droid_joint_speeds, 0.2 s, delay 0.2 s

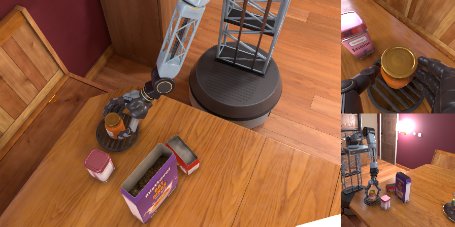R joints 2 64 -10 93 51 -25 72, 894 -249 848, 55 -50 -67, -66 -75 2, 84, tips 0 -55 176, 30 52 178, 0 53 178, -30 52 178. Torso joints 613. Camera 1348 265 1962, -45 -26 -85, -45 89 -4

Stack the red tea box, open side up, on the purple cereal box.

[0.00, 0.00, 0.00, 0.00, 0.00, 0.00, 0.00, 0.31, 0.000, 0.012, 0.000, 0.000, 0.000, 0.000, 0.000, 0.000, 0.000, 0.000, 0.000, 0.000, 0.000]
